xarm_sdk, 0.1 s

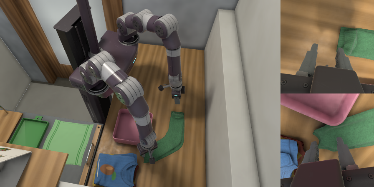R 406 -334 854, 1 0 -100, 66 75 1, 40. L 456 34 895, 21 4 -98, 23 -97 1, 40. Base. Camera 525 -672 1957, -23 51 -83, 91 40 -1
right.set_servo_cartesian([406.4, -334.4, 854.0, 179.7, 0.6, 139.0])
right.set_gripper_position(363)
left.set_servo_cartesian([456.2, 34.1, 894.6, 179.2, -12.2, 13.8])
left.set_gripper_position(366)
base.move(0.0, 0.0, 0.0)

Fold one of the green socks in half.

right.set_servo_cartesian([406.9, -334.3, 850.9, 179.7, 0.6, 139.0])
left.set_servo_cartesian([456.0, 34.2, 894.7, 179.2, -12.2, 13.8])
base.move(-0.1, 0.0, 0.0)
